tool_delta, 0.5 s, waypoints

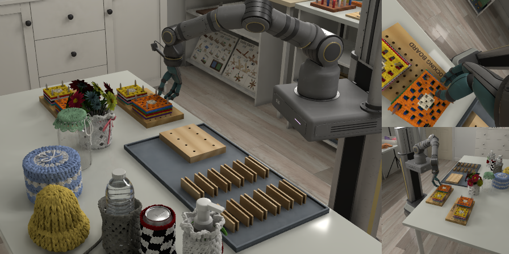R -84 757 1743, -52 79 -34, 66 62 43, 21, tips 13 23 105, 18 56 105, 3 56 105. Base. Camera 828, 1 45 89, 100 -1 0

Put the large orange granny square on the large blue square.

R500481407500500500539t500481500i499520500m500520500 B500500500
